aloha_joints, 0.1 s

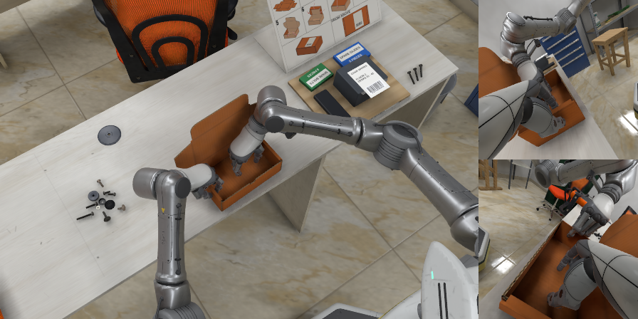R joints 66 24 -49 75 89 -78 -41, 677 19 20, -5 -5 -100, -11 99 -4, 31, tips 13 18 134, 16 83 136, 7 47 80, -11 44 71. L joints 43 33 -16 94 85 -93 -38, 646 162 48, -7 -15 -99, -11 98 -14, 0, tips 18 -47 133, 19 -68 133, 7 -48 68, -11 -47 61. Torso joints 574. Base. Camera 120 372 1302, 41 -24 -88, -52 -86 -1
[0.751, 0.577, -0.275, 1.638, 1.481, -1.615, -0.657, 0.00, 0.018, -0.047, 0.133, 0.019, -0.068, 0.133, 0.007, -0.048, 0.068, -0.011, -0.047, 0.061, 1.149, 0.415, -0.857, 1.312, 1.551, -1.357, -0.710, 0.30, 0.013, 0.018, 0.134, 0.016, 0.083, 0.136, 0.007, 0.047, 0.080, -0.011, 0.044, 0.071, 0.574, 0.000, 0.000, 0.000]

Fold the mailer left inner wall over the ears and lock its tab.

[0.795, 0.569, -0.340, 1.639, 1.409, -1.663, -0.604, 0.00, 0.024, -0.078, 0.116, 0.020, -0.046, 0.125, 0.007, -0.048, 0.068, -0.011, -0.047, 0.060, 1.150, 0.407, -0.871, 1.299, 1.539, -1.355, -0.708, 0.36, 0.013, 0.018, 0.134, 0.014, 0.097, 0.136, 0.007, 0.047, 0.080, -0.011, 0.044, 0.071, 0.573, 0.000, 0.000, 0.000]
